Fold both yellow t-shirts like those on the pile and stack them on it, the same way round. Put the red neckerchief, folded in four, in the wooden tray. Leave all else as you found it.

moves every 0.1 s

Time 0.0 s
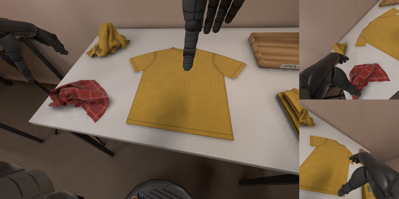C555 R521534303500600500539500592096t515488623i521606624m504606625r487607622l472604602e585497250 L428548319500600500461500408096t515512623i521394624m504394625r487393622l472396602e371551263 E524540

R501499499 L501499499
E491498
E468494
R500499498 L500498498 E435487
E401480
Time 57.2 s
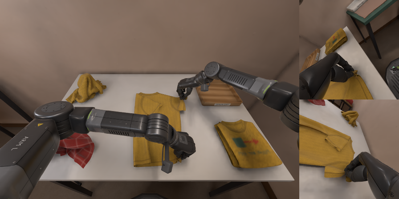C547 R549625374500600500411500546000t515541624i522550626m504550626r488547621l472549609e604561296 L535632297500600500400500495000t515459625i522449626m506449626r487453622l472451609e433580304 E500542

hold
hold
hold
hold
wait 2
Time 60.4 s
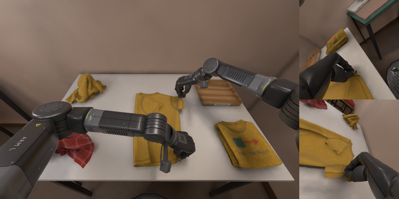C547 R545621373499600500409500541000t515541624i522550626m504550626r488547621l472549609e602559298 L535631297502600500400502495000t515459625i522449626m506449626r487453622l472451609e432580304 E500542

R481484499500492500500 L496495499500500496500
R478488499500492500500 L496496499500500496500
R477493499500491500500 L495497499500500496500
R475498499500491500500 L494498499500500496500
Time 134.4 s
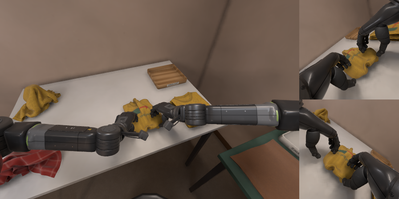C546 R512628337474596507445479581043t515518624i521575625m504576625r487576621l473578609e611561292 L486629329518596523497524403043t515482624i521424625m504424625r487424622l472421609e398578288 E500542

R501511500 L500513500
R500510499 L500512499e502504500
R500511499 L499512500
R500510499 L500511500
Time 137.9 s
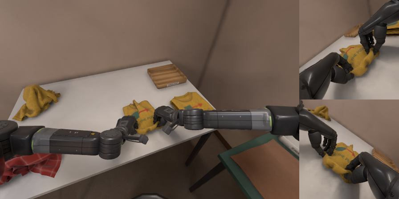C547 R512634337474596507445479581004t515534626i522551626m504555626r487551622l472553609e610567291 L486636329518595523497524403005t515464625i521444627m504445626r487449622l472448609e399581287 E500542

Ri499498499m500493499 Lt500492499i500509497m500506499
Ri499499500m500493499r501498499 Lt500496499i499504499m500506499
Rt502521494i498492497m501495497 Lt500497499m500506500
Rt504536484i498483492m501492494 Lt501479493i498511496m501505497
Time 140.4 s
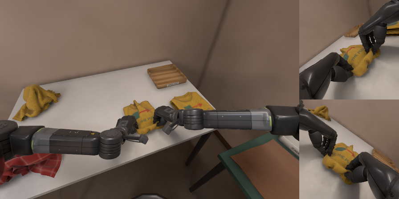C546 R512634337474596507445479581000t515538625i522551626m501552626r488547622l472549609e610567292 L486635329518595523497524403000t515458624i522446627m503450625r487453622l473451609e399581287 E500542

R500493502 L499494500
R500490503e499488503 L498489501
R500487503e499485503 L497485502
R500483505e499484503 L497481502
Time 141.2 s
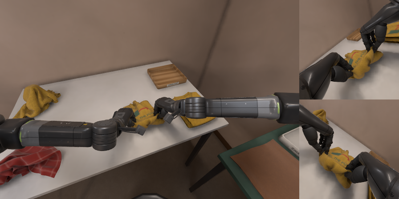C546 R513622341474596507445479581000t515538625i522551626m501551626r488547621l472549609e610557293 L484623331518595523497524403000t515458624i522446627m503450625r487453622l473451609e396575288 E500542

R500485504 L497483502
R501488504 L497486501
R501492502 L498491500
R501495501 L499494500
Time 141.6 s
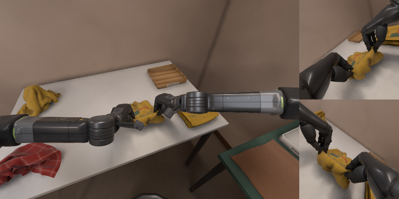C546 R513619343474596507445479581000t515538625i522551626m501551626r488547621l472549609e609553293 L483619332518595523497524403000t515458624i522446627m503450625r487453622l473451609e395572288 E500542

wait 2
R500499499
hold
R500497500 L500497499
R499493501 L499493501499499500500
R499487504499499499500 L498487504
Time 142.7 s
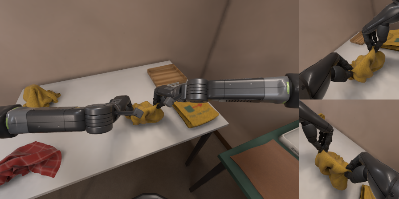C546 R512609347475597506443480579000t515538625i522551626m501551626r488547621l472549609e607543294 L482609336517596522500522402000t515458624i523446627m503450625r487453622l473451609e395565289 E500542

R499469512499498500500e491469501 L497469511498498500500
R498469512499498500500 L497469511498498500500
R499469512499498499500 L497469512498498500500
R499468512499498499500 L497469511498498500500
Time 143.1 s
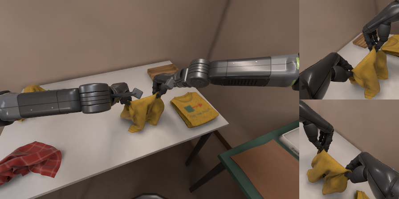C546 R511597352475597503440482578000t515539625i522551626m501551625r488547621l472549609e604532294 L481597341517597519503519402000t515457624i523446627m503450625r487453622l473451609e395558291 E500542

R500469512 L497469511e501481502
R500469512500499500500 L498469512499499500500
R500469513 L498469512
R501470513 L499470512
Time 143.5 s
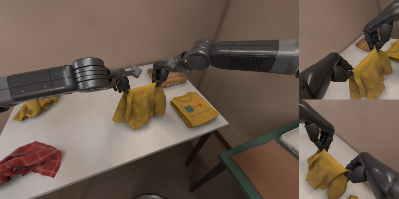C546 R511585357475597502439482577000t515539625i522552626m501551625r488547621l472549609e602528294 L480585346517597518504517402000t515457624i523446627m503450625r487453622l473451609e396551292 E500542

R501470513 L499470513
R502470514e493494502 L500469514
R502470514e492493502 L500470513
R503472513 L501471513
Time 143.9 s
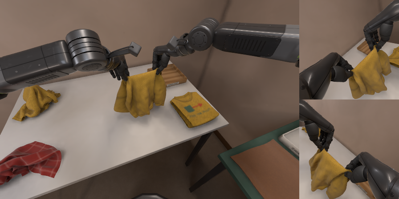C547 R511573363475597502439483577000t515539625i522552626m501551625r488547621l472549609e599525294 L480573351517597518504517402000t515457624i523446627m503450625r487453622l473451609e399546293 E500542

R503474512 L501474512
R503479510 L501479510e507488503
R502484507 L500484507
R502490504 L500490504
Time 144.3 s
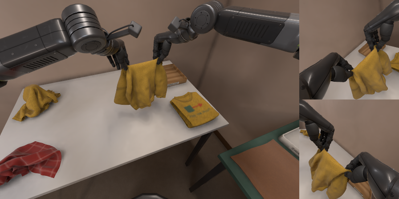C547 R511564367475597502439482577000t515539625i522552626m501551625r488547621l472549609e597524295 L481564356517597518504517402000t515457624i523446627m503450625r487453622l473451609e401541295 E500542

hold
R501499500 L499499499
L499499499
hold
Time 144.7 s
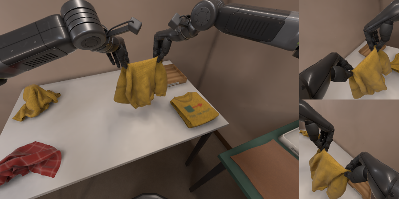C547 R512563368475597502439482577000t515539625i522552626m501551625r488547621l472549609e597524295 L481563356517597518504517402000t515457624i523446627m503450625r487453622l473451609e402541295 E500542

hold
hold
hold
hold
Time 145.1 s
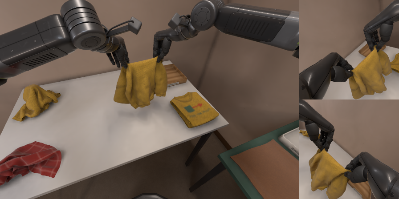C547 R511563368475597502439482577000t515539625i522552626m501551625r488547621l472549609e597524295 L481563356517597518504517402000t515457624i523446627m503450625r487453622l473451609e402541295 E500542

hold
hold
hold
hold
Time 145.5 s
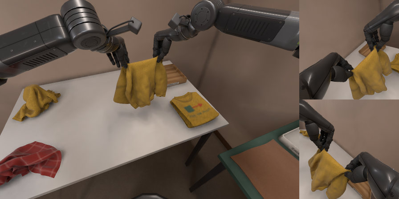C547 R511563368475597502439482577000t515539625i522552626m501551625r488547621l472549609e597524295 L481563356517597518504517402000t515457624i523446627m503450625r487453622l473451609e402541295 E500542

hold
hold
hold
hold
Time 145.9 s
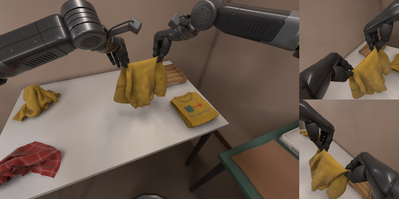C547 R511563368475597502439482577000t515539625i522552626m501551625r488547621l472549609e597524295 L481563356517597518504517402000t515457624i523446627m503450625r487453622l473451609e402541295 E500542

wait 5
R493500504 L491500504
R483500509 L481500509
R470501515501500500500 L468501515501500500500
R461501518 L459502517502500500500
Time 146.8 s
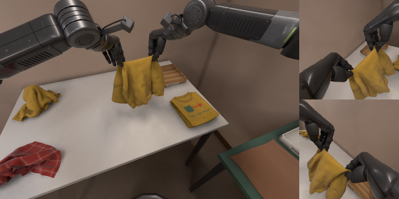C547 R507563370475597502439482577000t515539625i522552626m501551625r488547621l472549609e590525299 L476563359517597518504517402000t515457624i523446627m503450625r487453622l473451609e398542293 E500542

R456503517502500501500e458503516 L455503518
R456504515e458503512 L455504516502500500500
R461505512503501501500 L459505512503500501500e479507481
R467507508503501502500 L466506507503499501500e483505483
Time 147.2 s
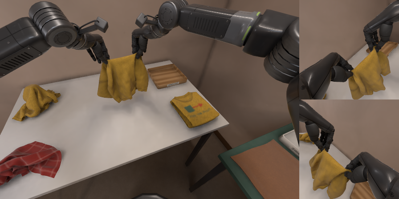C547 R488565378474596504439480577000t515539625i522552626m501551625r488547621l472549609e574526304 L458565366517596520503520402000t515457624i523446627m503450625r487453622l473451609e390545285 E500542

R475507504 L474507504503499500500
R482508502502500502500 L481508502503500500500
R491512499 L489512499
R497514496502500501500 L496513496
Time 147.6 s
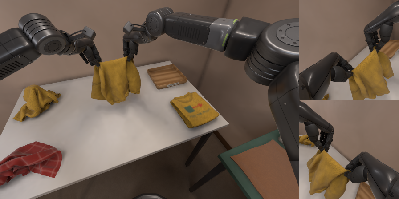C546 R479569379472596507439477576000t515539625i522552626m501551625r488547621l472549609e568529306 L449569368517596524504523403000t515457624i523446627m503450625r487453622l473451609e386549280 E500542

R504521488 L502521488
R508528480 L507527480
R511529475 L509529474
R511527474e514491495 L510527474501500500500
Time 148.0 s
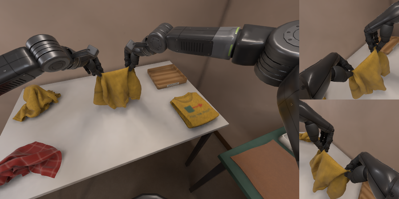C546 R481579373472596508440476576000t515539625i522552626m501551625r488547621l472549609e573529305 L451579362517596524504524403000t515457624i523446627m503450625r487453622l473451609e383553277 E500542

R511526473 L510526473
R511524473 L510524473
R511524472 L510523473
R512525472 L510524473
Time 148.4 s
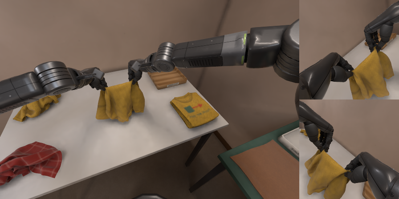C546 R485589364472595508440475576000t515539625i522552626m501551625r488547621l472549609e578524303 L454589353517595525504525403000t515457624i523446627m503450625r487453622l473451609e380558274 E500542

R512525473 L511524474e498508496
R511525474 L510524474e498507496
R510525474 L510525474
R510525474 L509525474
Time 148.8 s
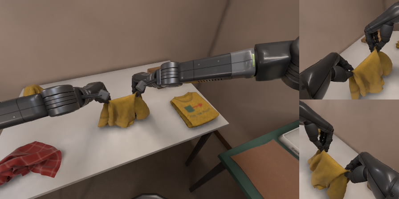C547 R489600352472596508440476576000t515539625i522552626m501551625r488547621l472549609e586531303 L458600341517595525504525403000t515457624i523446627m503450625r487453622l473451609e379561271 E500542

R510525474 L510525474
R511526475e518526498 L510525474
R511526475e516525497 L510526475
R510526475 L510526475
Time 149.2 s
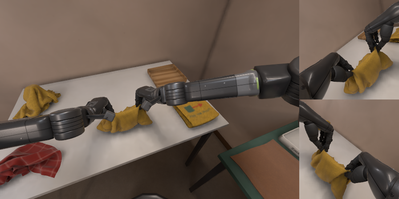C546 R492609344472596508440475576000t515539625i522552626m501551625r488547621l472549609e593543303 L462609332517595525504525403000t515457624i523446627m503450625r487453622l473451609e379566271 E500542

R510526475 L509526475
R510526475 L510526474
R510525474 L510525474
R510524474 L510524473e506517502
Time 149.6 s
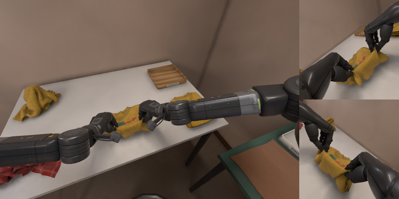C546 R496622333472596508440476576000t515539625i522552626m501551625r488547621l472549609e599555300 L466622321517595525504524403000t515457624i523446627m503450625r487453622l473451609e381574270 E500542

R510521476 L509520475
R509518478e509517493 L508517478
R507511483 L506512483
R505508487 L504508487
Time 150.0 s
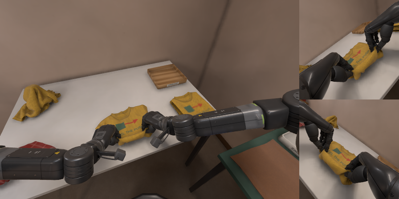C546 R499629324471595508440475576000t515539625i522552626m501551625r488547621l472549609e603563298 L469629313517595525504525403000t515457624i523446627m503450625r487453622l473451609e383580271 E500542

R503504493 L503504493
L501501497
L500499499
hold
hold
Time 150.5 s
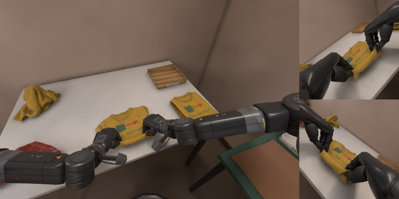C546 R500630322472596508440476576000t515539625i522552626m501551625r488547621l472549609e603564297 L469630311517595525504524403000t515457624i523446627m503450625r487453622l473451609e384581270 E500542

hold
R501499499t505537480i497479490m503491495r499502501l499502501 Lt505464480i496524489m502508495r500498500l499498501
R502498499499500500500t502516492i498496497m502503498r498514503l498510501 L500498499499500500500t502486493i498506497m501495499r500492500l497490501
Rt500490499i499517501m501515500r499522501l499521501 L499498498t500514500i499487499m500482500r499481501l498480501
R502498499t500480500i500517499m501521500r500522500l500523500 L499497498t499525501i499481499m500477501r500479500l500478500
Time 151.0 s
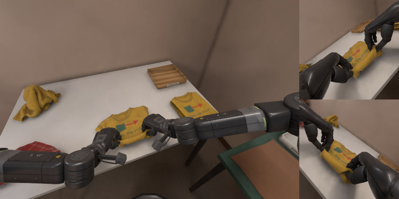C546 R500630322472596507440476576007t516538623i521560626m503560625r486563623l470563610e604563297 L469630311517596524504523403006t515460623i522440626m504439625r487440622l470437610e383581270 E500542

R502498499500500499500t500475501i500521498m502517500r501513498l501516499 L499498498499500501500t500528501i498481498m500480501r501485500
R501497498t499485501i500512499m502511500r501509499l501508499 L500497499t500516500i499488499m500490500r501490499l501492499
R501497498499500499500t500495500i500506500m501504500l501505499 L501498499499500500500t500504499i500497499m500498499r500494500l501495499
Lt500499500
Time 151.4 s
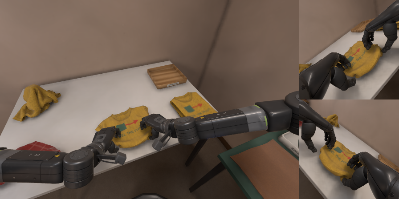C546 R501629322473596506439478576042t515518624i521575625m504574625r487575622l472576609e604562297 L469629310516596522504522403041t515481624i521425625m504425625r487427622l472424609e383580271 E500542

R501497499t500501500i500499500l501502500 Li500501500r500498500
hold
R501498499
R501499499
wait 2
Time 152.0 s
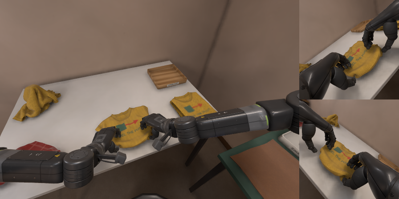C546 R501629322473596506439478576041t515519624i521575625m504574625r487575622l473577609e604562297 L469629310516596522504522403040t515481624i521426625m504426625r488425622l472423609e383580271 E500542

R503495501499499499500 L500498500
R505491502499497498500
R505491502
R502496500500499499500 L500499499
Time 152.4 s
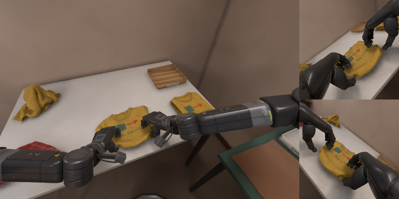C546 R503627323475597505437480575041t515519624i521575625m504574625r487575622l473577609e605557297 L469629311516596522504522403040t515481624i521426625m504426625r488425622l472423609e383580271 E500542

R501499499
hold
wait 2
R501496502500500499500 L499496503498502501500
R502492506499500497500 L497492507497504502500
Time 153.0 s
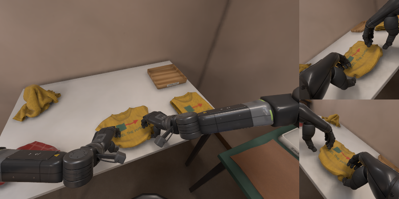C546 R503626323475597505437480575041t515519624i521575625m504574625r487575622l473577609e604557297 L469629311516596521503521402040t515481624i521426625m504426625r488425622l472423609e383579270 E500542

R504486511499500496500 L494486513496506503500
R507482514498500495500e493466503 L493483516495508504500
R510479517498500493500e491459502 L492478521493510505500
R513477520498500492500e490456500 L493477522493511505500
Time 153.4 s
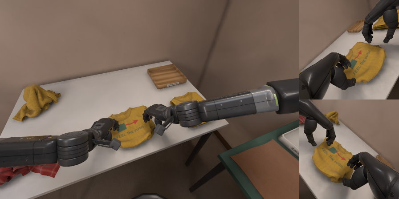C546 R505621327481598503436486575041t515519624i521575625m504574625r487575622l473577609e602544298 L466624316513598514493515401040t515481624i521426625m504426625r488425622l472423609e380570271 E500542

R515478519498501494500e494461497 L493477522495512505500
R518479519499502495500 L494480520496511504500
R521480519500502496500 L495479521498511503500
R523483519500502497500e506481490 L496482519499510503500
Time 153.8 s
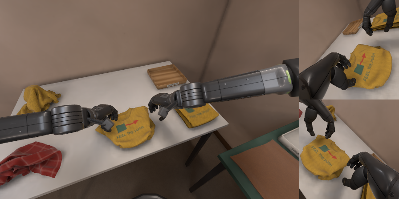C546 R512613335490599501436493577041t515519624i521575625m504574625r487575622l473577609e601531296 L463616325508600505477507403040t515481624i521426625m504426625r488425622l472423609e379562271 E500542

R526482520500502497500e513493489 L497482520499510503500
R527482519500502497500e517502489 L499483519499510502500
R529483519499502497500e516501489 L501483520499510502500
R531485519499502497500e512495489 L501484519499510503500
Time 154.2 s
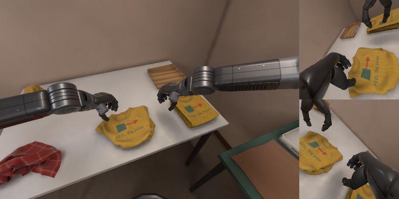C546 R524606344494600500438496579041t515519624i521575625m504574625r487575622l473577609e606529291 L462608334505600502462504408040t515481624i521426625m504426625r488425622l472423609e380558273 E500542

R533485519500502497500 L502484519499510503500
R535486519500502497500 L503486518499510502500
R534488517500502497500 L503488516500510502500
R531490515500502497500 L504491513500508502500
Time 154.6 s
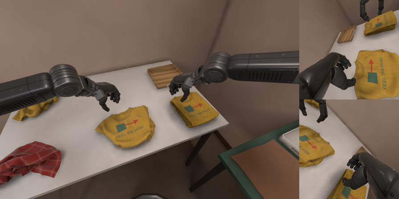C547 R537600352498600500441499580041t515519624i521575625m504574625r487575622l473577609e611527287 L463603341502600500449501414040t515481624i521426625m504426625r488425622l472423609e383555278 E500542

R523493511 L503492510500506502500e506493508
R517495508500501499500 L503495507500504501500
R509497503 L501497503
L500499500500501500500
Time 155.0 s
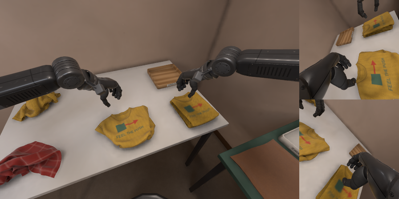C547 R544598356500600500442500581041t515519624i521575625m504574625r487575622l473577609e614529285 L463601345500600500443500418040t515481624i521426625m504426625r488425622l472423609e384553280 E500542

R500499499
L500499499
hold
B501500504
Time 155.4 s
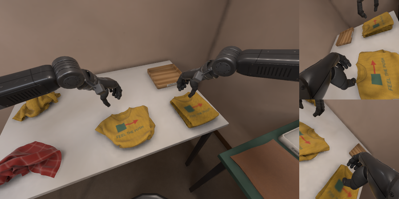C547 R545598356500600500442500581041t515519624i521575625m504574625r487575622l473577609e614529285 L464601345500600500443500418040t515481624i521426625m504426625r488425622l472423609e385553280 E500542

B505502516
B510504534
B515506551
B519507562
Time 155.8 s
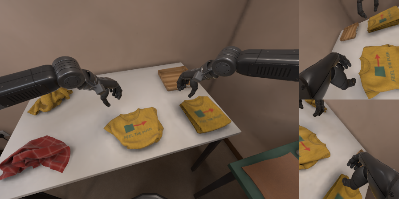C546 R544598356500600500442500581041t515519624i521575625m504574625r487575622l473577609e613529285 L463601345500600500443500418040t515481624i521426625m504426625r488425622l472423609e384553281 E500542

B521508569
B521508569
B519507564
B516506552
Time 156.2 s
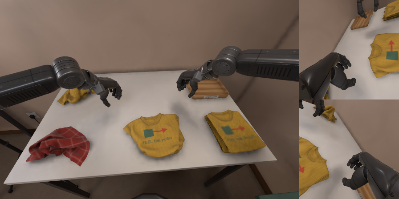C547 R545599356500600500442500581041t515519624i521575625m504574625r487575622l473577609e616529281 L464601344500600500443500418040t515481624i521426625m504426625r488425622l472423609e386553281 E500542

B511504538
B506502520
hold
hold
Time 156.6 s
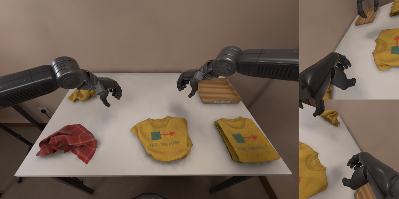C547 R545598356500600500442500581041t515519624i521575625m504574625r487575622l473577609e614528284 L464601344500600500443500418040t515481624i521426625m504426625r488425622l472423609e385553280 E500542

hold
hold
hold
hold
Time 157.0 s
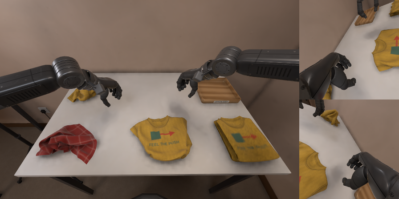C547 R545598356500600500442500581041t515519624i521575625m504574625r487575622l473577609e614529285 L464601345500600500443500418040t515481624i521426625m504426625r488425622l472423609e385553280 E500542

hold
hold
R500499497500501500500t500503500i500497500m500498500r500497500l500497500 L502499497500498500500t500498500i500503500m500503500r500502500l500502500
R499500494499503501500t500508499 L505500495499495499500t500493499i500502500m500501500
R499501491498505502500t500502500i500498500l500499500 L508501493499492498500t500498500i500501500
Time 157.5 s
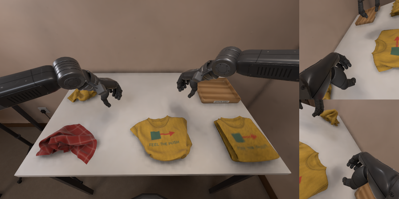C547 R544599355499600499443500582037t515522624i521573625m504573625r488573622l473575609e614528284 L464601344500600499445500416036t515479624i521428625m504427625r488427622l472424609e385553281 E500542

R499502489498506502500t500506499i500497499m500498499l500499500e504502497 L511503491498489497500t500493499i500502500m500501500
R498504488498507502500t500498501i500499500m500499500e505507498 L513505490498487497500t501487497i500507499m500504499
R498507487497508502500i500500501e505507498 L515508489498485496500t500499500i500501500m500500501
R498509487497509503500i500501501e503506499 L516511489498485496500t500506501m500500501
